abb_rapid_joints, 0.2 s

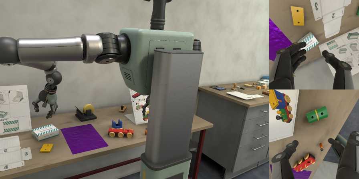R joints 80 51 -116 126 -64 -24 -41, 341 -224 103, 0 2 -100, -93 -37 0, 87, tips 0 -56 145, 23 99 132, 0 49 147, -23 101 131. L joints 61 87 -81 128 -63 -37 10, 425 443 197, 38 20 -90, 34 88 34, 45, tips 0 32 144, 23 -31 146, 0 -30 146, -23 -30 146. Torso joints 868. Base. Camera -735 571 669, 82 -50 -28, -50 -86 7
T_ROB_R: MoveAbsJ [79.9,51.1,-115.7,125.8,-64.0,-23.8,-41.3], vmax, fine, tool0;
T_ROB_R: g_MoveTo 86.6;
T_ROB_R: Set_thumb [0.0,-55.8,145.4];
T_ROB_R: Set_index [23.0,98.9,132.5];
T_ROB_R: Set_middle [0.0,48.5,146.8];
T_ROB_R: Set_ring [-23.0,100.9,130.7];
T_ROB_L: MoveAbsJ [60.8,86.9,-81.5,128.1,-62.5,-36.9,10.2], vmax, fine, tool0;
T_ROB_L: g_MoveTo 45.2;
T_ROB_L: Set_thumb [0.0,32.5,144.3];
T_ROB_L: Set_index [23.0,-30.6,146.5];
T_ROB_L: Set_middle [0.0,-30.4,146.4];
T_ROB_L: Set_ring [-23.0,-30.4,146.2];
Set_torso [868.5];
Set_base [0.0,0.0,0.0];

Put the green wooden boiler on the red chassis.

T_ROB_R: MoveAbsJ [80.3,56.9,-117.4,124.1,-62.0,-23.4,-59.9], vmax, fine, tool0;
T_ROB_R: g_MoveTo 87.9;
T_ROB_R: Set_thumb [0.0,-54.2,145.4];
T_ROB_R: Set_index [23.0,101.7,129.9];
T_ROB_R: Set_middle [0.0,52.7,146.6];
T_ROB_R: Set_ring [-23.0,102.2,128.5];
T_ROB_L: g_MoveTo 45.4;
T_ROB_L: Set_thumb [0.0,33.1,144.2];
T_ROB_L: Set_index [23.0,-30.7,146.4];
T_ROB_L: Set_middle [0.0,-30.6,146.4];
T_ROB_L: Set_ring [-23.0,-30.1,146.1];
Set_base [0.1,0.0,0.0];
